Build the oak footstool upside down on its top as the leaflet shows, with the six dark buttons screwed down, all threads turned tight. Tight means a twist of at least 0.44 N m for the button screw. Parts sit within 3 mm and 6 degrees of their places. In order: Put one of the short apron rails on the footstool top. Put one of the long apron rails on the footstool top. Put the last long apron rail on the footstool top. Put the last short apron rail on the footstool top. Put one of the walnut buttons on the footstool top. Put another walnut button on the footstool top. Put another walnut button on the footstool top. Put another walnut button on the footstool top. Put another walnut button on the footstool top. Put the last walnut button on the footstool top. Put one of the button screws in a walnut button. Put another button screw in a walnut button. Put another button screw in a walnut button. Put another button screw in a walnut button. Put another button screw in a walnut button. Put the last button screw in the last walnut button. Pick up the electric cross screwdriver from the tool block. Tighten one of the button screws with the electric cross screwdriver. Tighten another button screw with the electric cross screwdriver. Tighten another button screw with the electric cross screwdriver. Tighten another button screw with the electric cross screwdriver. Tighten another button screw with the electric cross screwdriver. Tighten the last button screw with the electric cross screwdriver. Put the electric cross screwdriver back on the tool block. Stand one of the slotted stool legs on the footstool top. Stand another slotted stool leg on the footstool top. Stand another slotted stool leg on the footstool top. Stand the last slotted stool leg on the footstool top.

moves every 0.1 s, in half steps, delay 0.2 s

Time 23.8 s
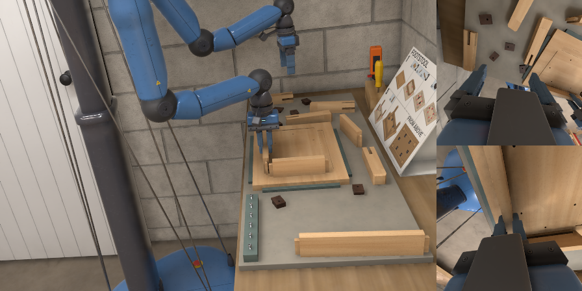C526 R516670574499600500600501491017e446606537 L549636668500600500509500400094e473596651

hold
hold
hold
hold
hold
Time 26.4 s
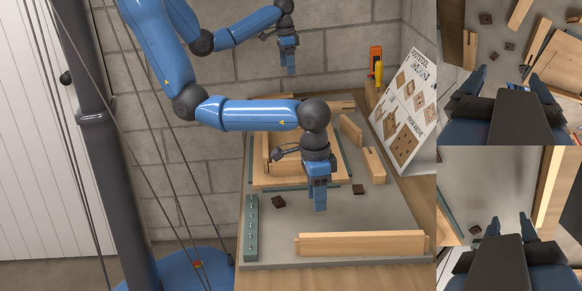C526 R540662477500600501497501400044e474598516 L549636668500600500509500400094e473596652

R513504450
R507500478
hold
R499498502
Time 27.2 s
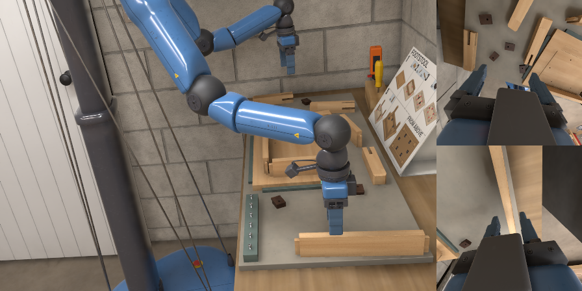C526 R544663461501600500487500401044e480593508 L549636668500600500509500400094e473596651

R500534503
R499542502
R499536502
R500524500
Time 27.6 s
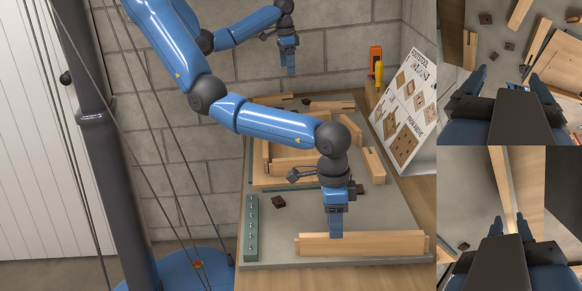C526 R544670462500600500487500401032e482592507 L549636668500600500509500400094e473596651

R500512500
hold
hold
hold
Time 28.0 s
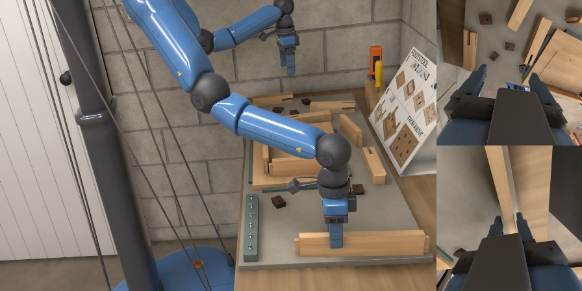C526 R544674462500600500487500401032e483591507 L549636668500600500509500400094e473596651

R500500500499500502468
hold
hold
hold
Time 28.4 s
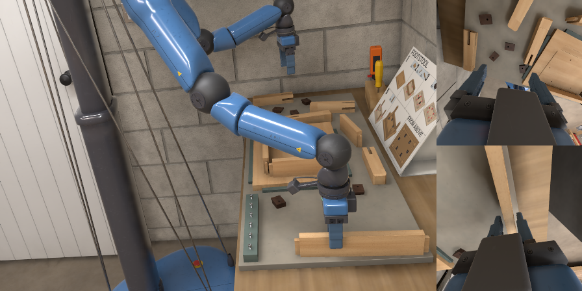C526 R544674462500600499487499401032e483591507 L549636668500600500509500400094e473596651

hold
hold
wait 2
R498482499
R499458502
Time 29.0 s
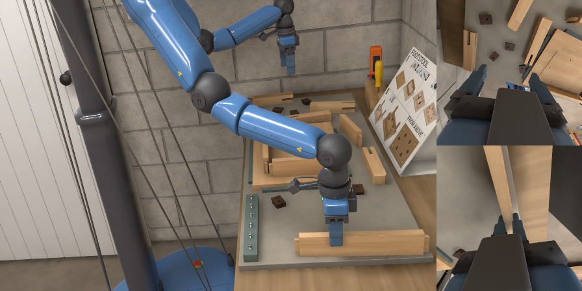C526 R545675462500600499487499401017e483591507 L549636668500600500509500400094e473596651

R502426507501496498500
R504400518501490498500
R506394542500480500500
R512402567500470500500
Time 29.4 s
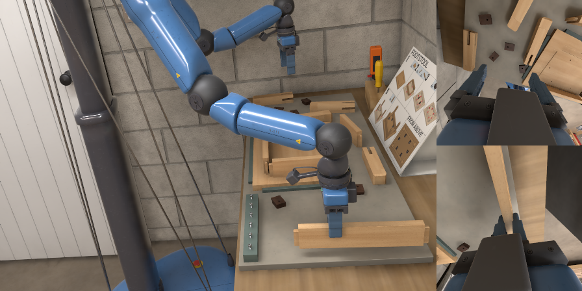C526 R545663463500600500489500401017e480594510 L549636668500600500509500400094e473596651

R517426593500460500500
R521450611500452500500
R523472618500448500500
R521486621502446501500
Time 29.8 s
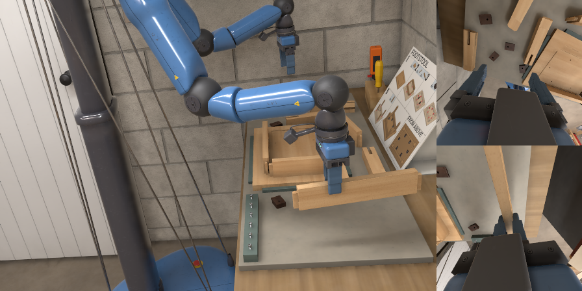C526 R547644479500600499515499401017e477597518 L549636668500600500509500400094e473596651

R521494624503446500500
R521498624501448498500
R522500623501448498500
R522500623501446498500
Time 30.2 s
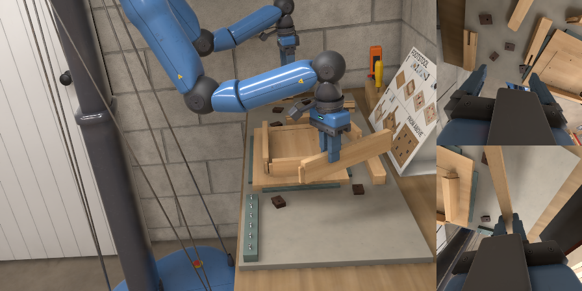C526 R552641506499600499553500415017e477599528 L549636668500600500509500400094e473596651

R522498623500446500500
R521500624500448500500
R521504624503448500500
R522510620503448500500
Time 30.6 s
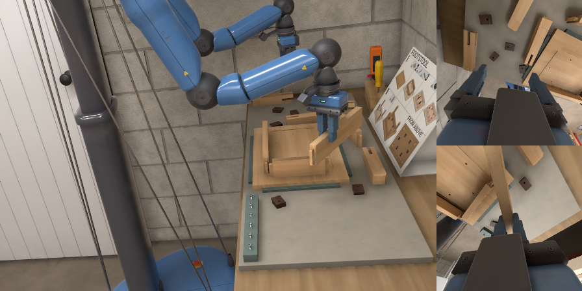C526 R557642533499600498583500444017e479598536 L549636668500600500509500400094e473596651

R520528616503452500500
R521546609501460498500
R516568585501470498500
R509584557503480500500
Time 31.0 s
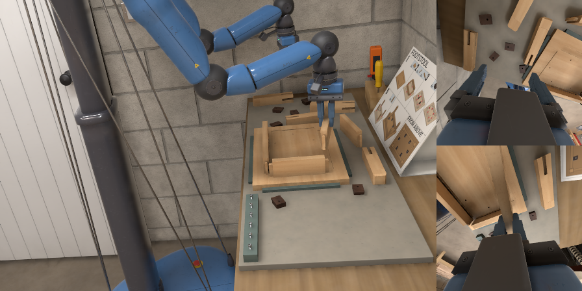C526 R561647560499600499598501478017e484595545 L549636668500600500509500400094e473596651

R505572529503490500500
R503548510
R500522500
hold
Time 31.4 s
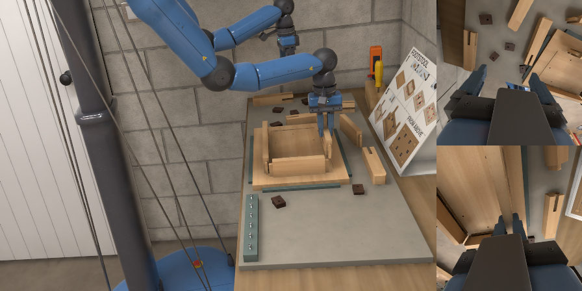C526 R563663571499600499600501491017e488593549 L549636668500600500509500400094e473596651

hold
hold
hold
R502506501501500496500
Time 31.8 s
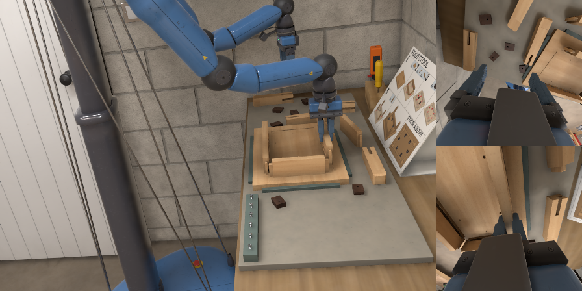C526 R563664571500600499600500491017e488593549 L549636668500600500509500400094e473596651

R502512501502500491500
R500516500502500487500
R499518502504500485500
R498514503501500488500
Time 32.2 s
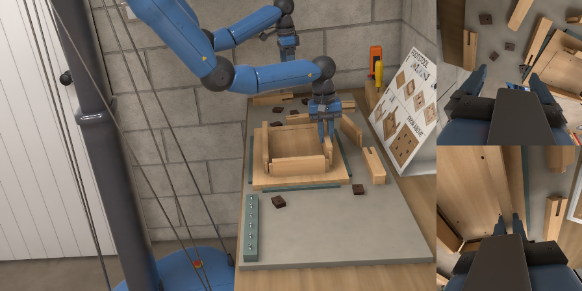C526 R564667571504600500600496491017e485594548 L549636668500600500509500400094e473596651

R497508500500500493500
R498502496501500496500
R499500492
R500500493500500500500
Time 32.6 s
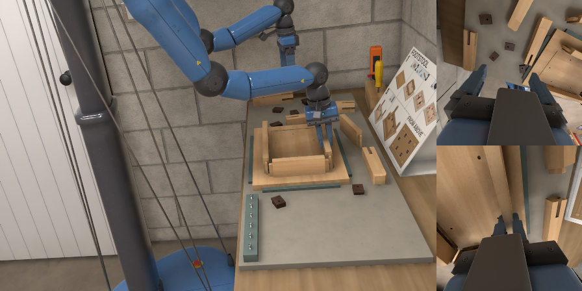C526 R563670571512599500599488491017e481596547 L549636668500600500509500400094e473596651

R498502496497500500500
R493502500
R488500499499500502500
R493500500500500510500
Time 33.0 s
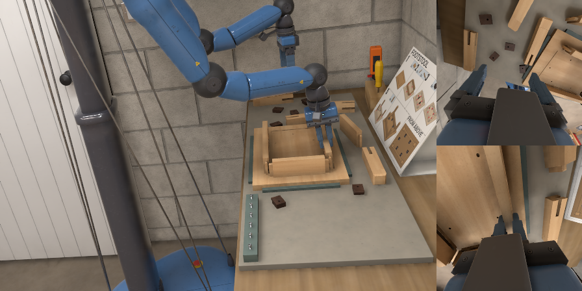C526 R563670570512599499599488491017e480597547 L549636668500600500509500400094e473596652

R500502500501500518500
R503504500501500518500
R503504500502500514500
hold
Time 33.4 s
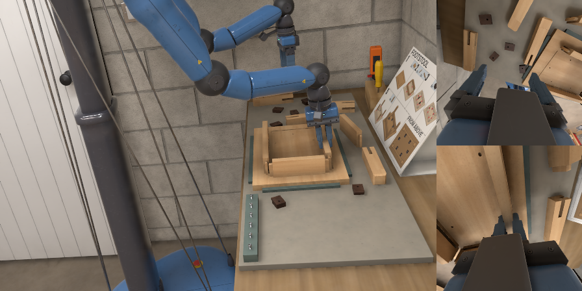C526 R563670570504600500600496491017e487593548 L549636668500600500509500400094e473596651

R500502500
hold
hold
R500498500
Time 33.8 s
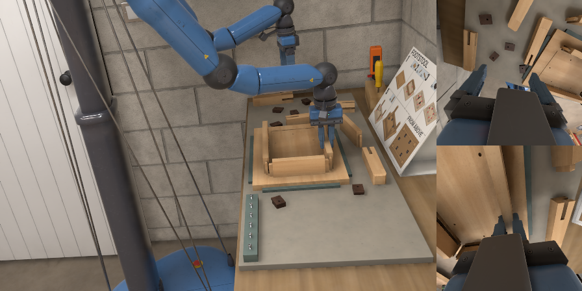C526 R563670570500600500600500491017e489592549 L549636668500600500509500400094e473596651

hold
hold
hold
R500500500500500500513
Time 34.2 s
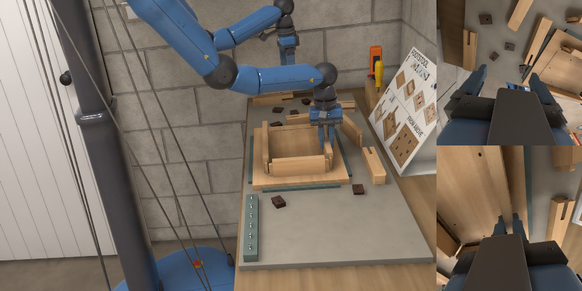C526 R563670570500600500600500491017e489592549 L549636668500600500509500400094e473596651

hold
hold
hold
hold
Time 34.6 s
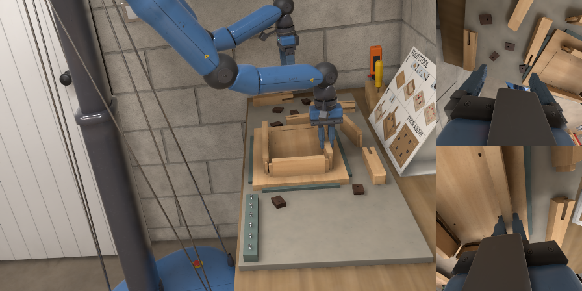C526 R563670570500600500600500491031e489592549 L549636668500600500509500400094e473596651

hold
R499482502 L497508510500494500460
R499466502500502500500 L496518525500486500460
R497462500500516500500 L496524532500468500460
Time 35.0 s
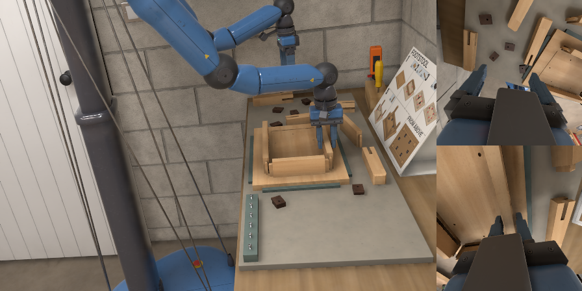C526 R563669570500600500600500491030e489592549 L549637669500600500511500401094e473596652

R497464500500534500500 L496526535500452500500
R500474500500550500500 L497524533500442500465
R500486500500562500500 L495522529500436500500
R500494500500568500500 L497520528500434500500
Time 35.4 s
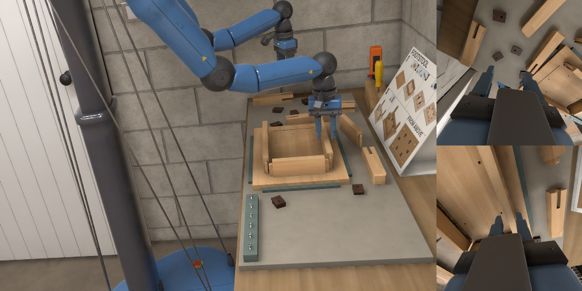C526 R563661571500600500595500468030e487593548 L548643676500600500543500410054e473596654

R500496500500570500500 L498520526501436498500
R500494500500568500500 L498520526500436500500
R500494500500568500500 L496520525500436500500
R500494500500568500500 L497520528500436500500
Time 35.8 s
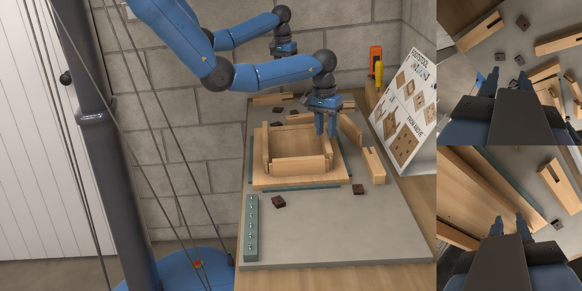C526 R563660571500600500565500424030e487593548 L548648682500600500582500442043e473595657

R500494500500568500500 L497520528500434500500
R500494500500568500500 L498518526500434500500
R500496500500570500500 L498520526500436500500
R500496500500570500500 L497520528500436500500
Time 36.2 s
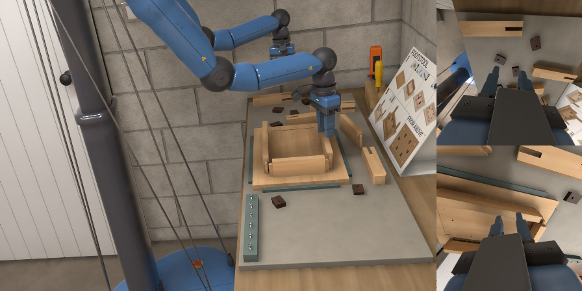C526 R563659571500600500518500402030e487593548 L547652689500600499599500489043e473595659

R500494500500568500500 L497520528501434498500
R500494500500568500500 L498520526503434500500
R497494500500568500500 L497520528502436501500
R500494500500568500500 L496522532500440500500
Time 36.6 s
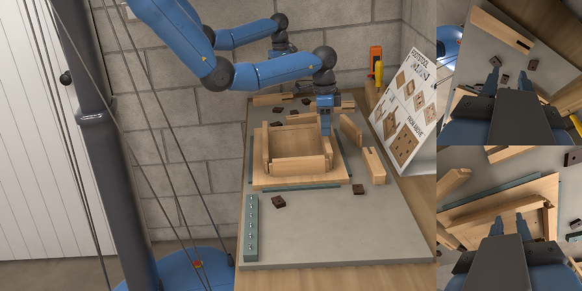C526 R563658571500600500466500406030e487593548 L547657694500600500592500539043e474594661

R500494500500568500500 L497526533500446500500
R500494500500568500500 L499524532500462500500
R500496500500568500500 L497520528501480498500
R500494500500566500500 L499510514501492498500
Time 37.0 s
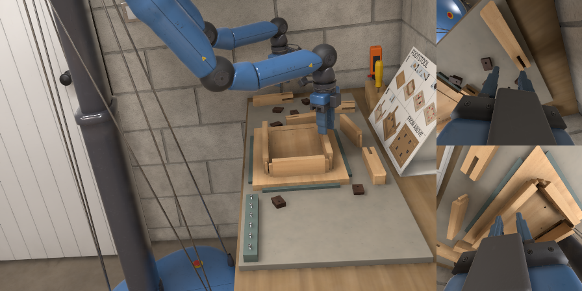C526 R563657571500600500423500436030e487593548 L546663702499600500570501571043e476591665

R498492499500560500500
R498492499500544500500 L500498500
R500494500500528500500
hold
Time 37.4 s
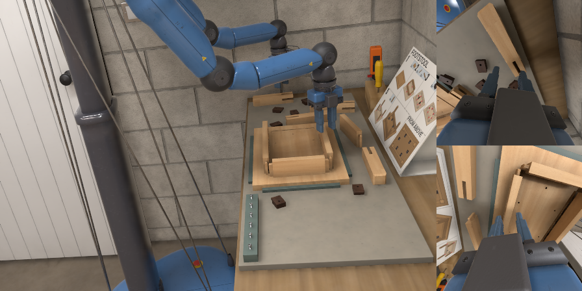C526 R563655571500600500403500475030e487593548 L546664704500600500568500574043e477591666

R500498500500504500500
hold
hold
B500500499
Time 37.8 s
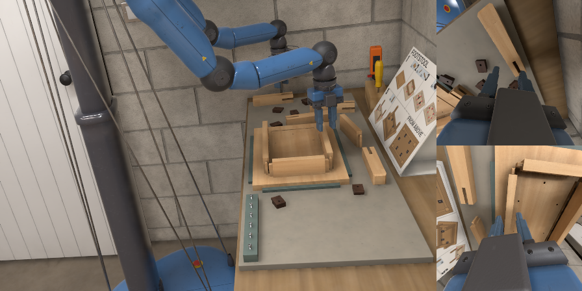C526 R563655571500600500402500481030e487593548 L546664704500600500568500574043e477591666

B500501494
B500502483
B499504470
B499505459
B499507449
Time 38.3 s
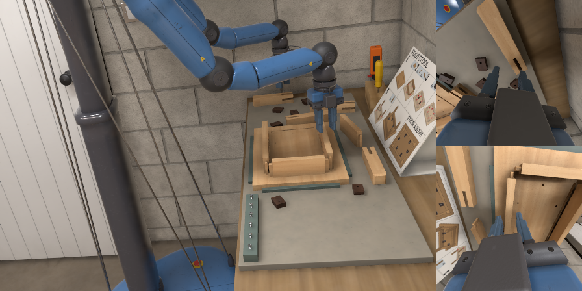C526 R563655566500600500401500485030e485593546 L550664700500600500570500571043e480591664

B499508441
B499509434
B499509429
B499510426
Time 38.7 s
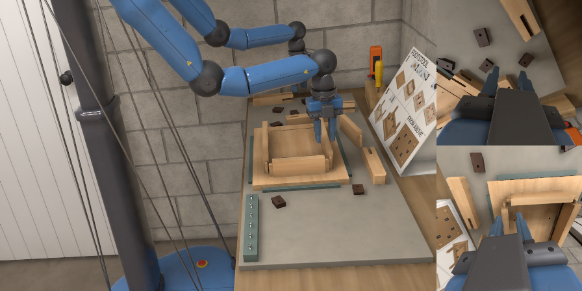C526 R556655545500600500400500501030e475593538 L566664679500600500581500558043e492591655

B499510426
B499509427
B499509430
B499508436
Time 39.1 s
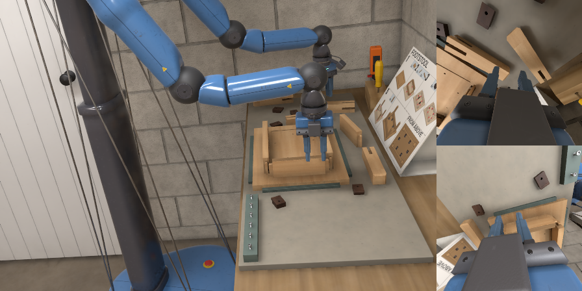C526 R543655519500600500403500524030e462593530 L583664647500600500592500538043e505591641

B499507443
B499506452
B499505462
B499504473
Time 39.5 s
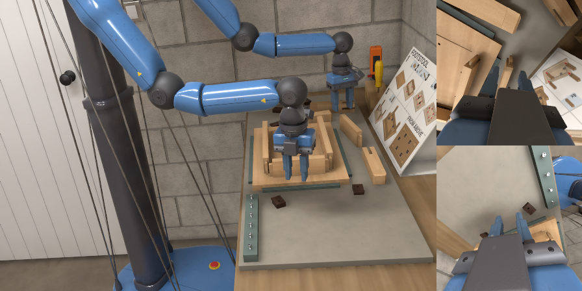C526 R527655500500600500409500542030e450593527 L590664618500600500598500520043e513591627

B500502485
hold
hold
hold
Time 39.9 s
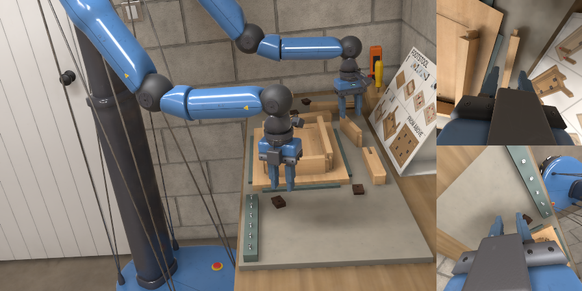C526 R520655494500600500413500548030e447593526 L592664607500600500599500513043e515591623

hold
L497508498500500500488
L496520495500502500500
L498534496
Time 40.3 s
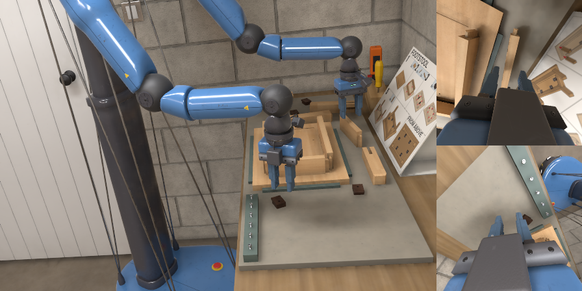C526 R520655494500600500412500548030e447593526 L592664608500600500599500513043e515591623

L500542497
L501536498
L500524500
L499512502
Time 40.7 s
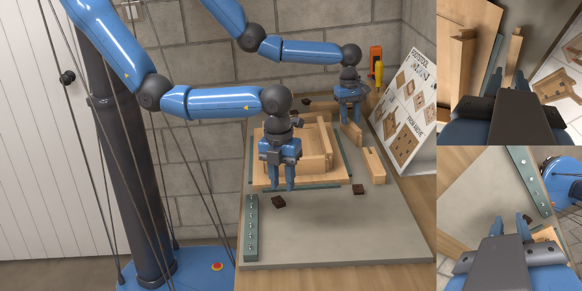C526 R520655494500600500412500548030e447593526 L591672607500600500599500512031e517589622

hold
hold
L498498499500500500468
hold
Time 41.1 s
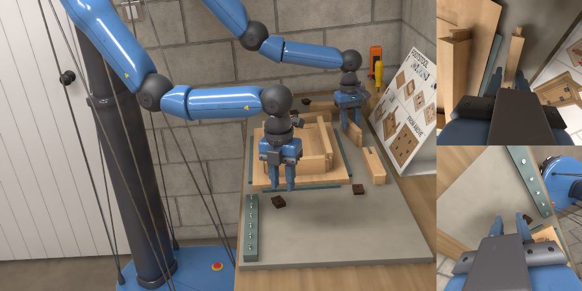C526 R520655494500600500412500548030e447593526 L591674607500600500599500512031e518589622

L500500500
hold
hold
hold
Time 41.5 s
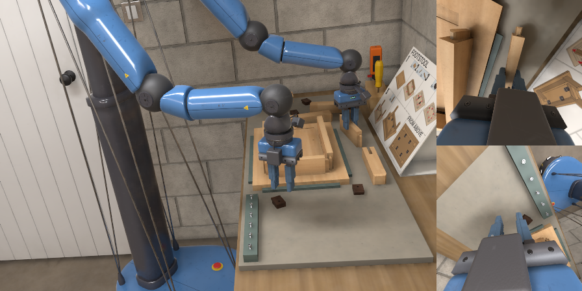C526 R520655494500600500412500548030e447593526 L591674607500600500599500512017e518589622

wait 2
L500486500
L499466502500502500500
L493436502500512500500
L485414506500524500500
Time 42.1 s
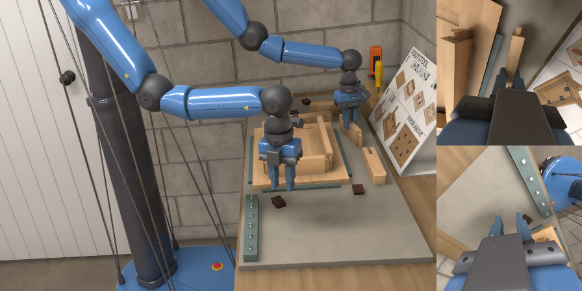C526 R520655494499600500412500548030e447593526 L591672607500600500599500512017e516590623

L472416511500540500500
L458432516500556500500
L450450520502564501500
L443464522500566503500
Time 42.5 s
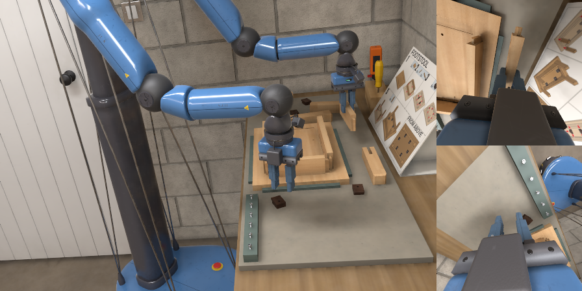C526 R520655494499600500412500548030e447593526 L587655608501600500599499488017e507596625

L439476524499566502500
L436486524500566500500
L435494526502564501500
L435498526502564501500
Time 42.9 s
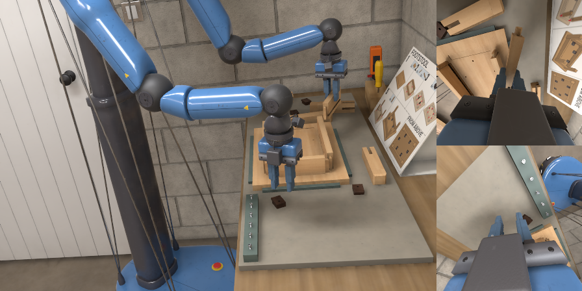C526 R520655494499600500412500548030e447593526 L574648613501600499581499441017e494601628

L433504525500564500500
L435508526500564500500
L436516524502564501500
L439528524502562501500
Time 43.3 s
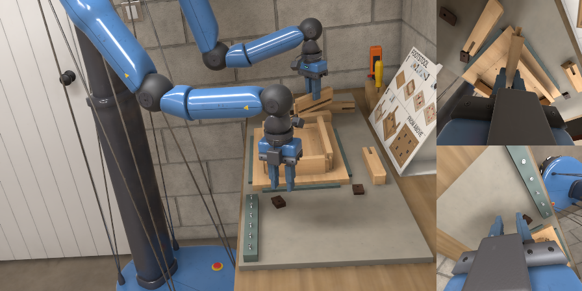C526 R520655494500600500412500548030e447593526 L559649619501600500543500410017e480605631

L446548522500556500500
L454562518500546500500
L472556511500528500500
L489538504
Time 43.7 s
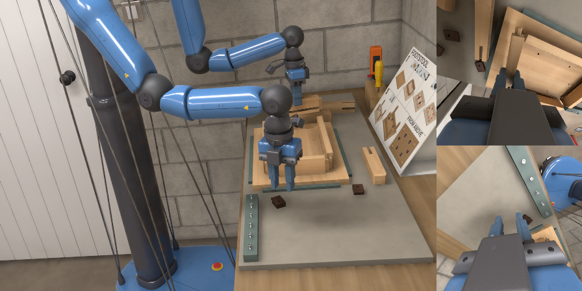C526 R520655494500600500412500548030e447593526 L547657624500600500500500400017e466606633

L500518500
hold
L500498500
hold
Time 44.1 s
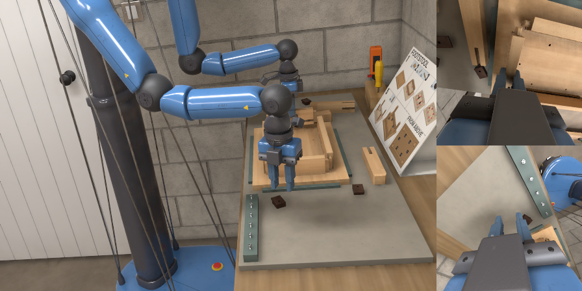C526 R520655494500600500412500548030e447593526 L544664625500600500492500400017e465606633

hold
hold
L500506500497502500500
L501514498493502500500
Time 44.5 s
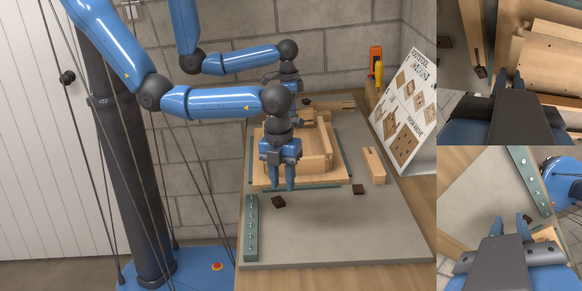C526 R520655494500600500412500548030e447593526 L544664625500600500492500400017e465606633

L503518500488502499500
L502518501487500498500
L500514503488500499500
L499508502491500498500
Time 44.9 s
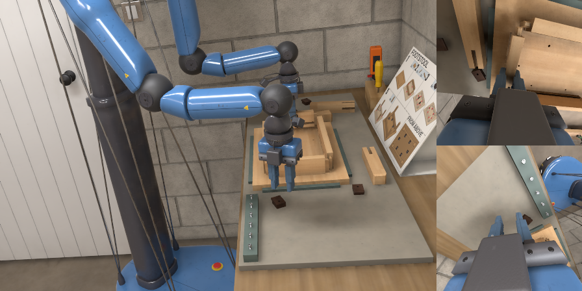C526 R520655494500600500412500548030e447593526 L545668625501600493490493401017e464606633

L494504501496500499500
L489502502
L493504500500500503500
L497506500501500506500
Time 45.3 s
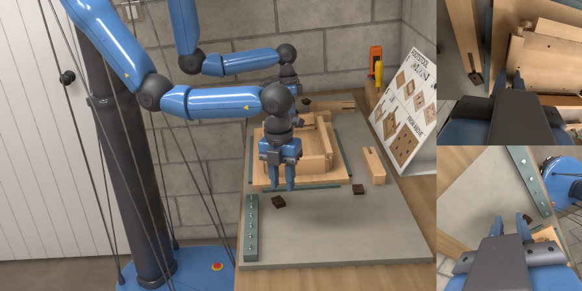C526 R520655494500600500412500548030e447593526 L544669625501599488491488401017e463606633

L498504506501500506500
L497502510502500501500
L498502506510500500500
L498504499518500499500
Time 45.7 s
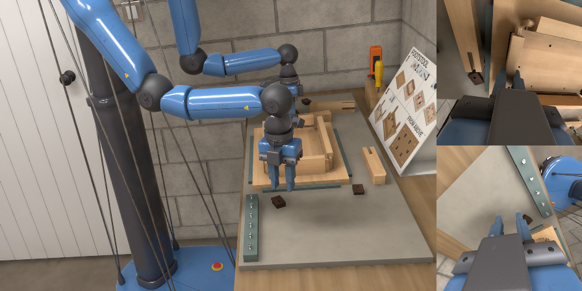C526 R520655494499600500412500548030e447593526 L544670626499599488491488401017e465606633

L498504496518500499500
L500504497513500500500
L500504497
hold
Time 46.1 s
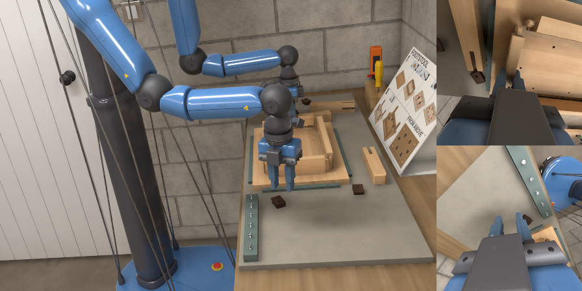C526 R520655494500600500412500548030e447593526 L544670625500600499491499400017e465606633

hold
hold
L500500500
hold
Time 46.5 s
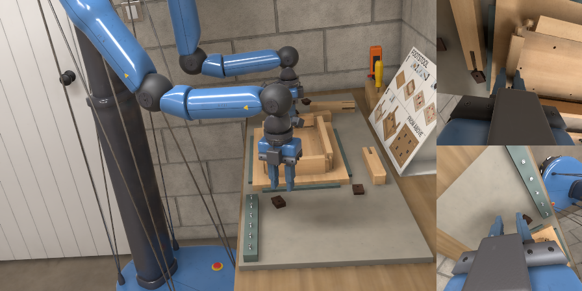C526 R520655494500600500412500548030e447593526 L544670625500600500491500400017e465606633

hold
hold
L500498500500500500500
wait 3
L500500500500500500513
hold
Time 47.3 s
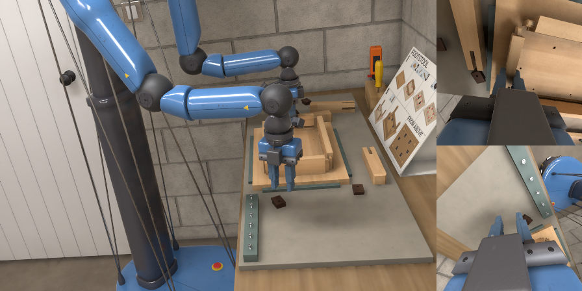C526 R520655494500600500412500548030e447593526 L544670625500600500491500400017e465606633

hold
hold
hold
hold
L499486502
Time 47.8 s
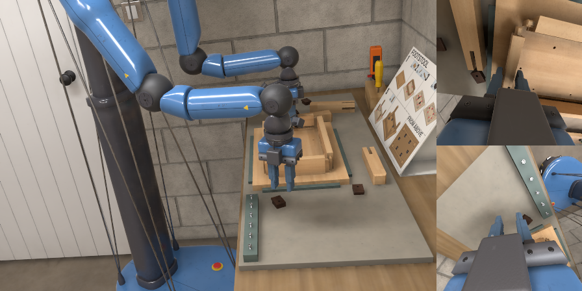C526 R520655494500600500412500548030e447593526 L544670625500600500491500400030e465606633

L498470503500500500512
L492452514500496500500
L483444529502488501500
L468472561502468501500
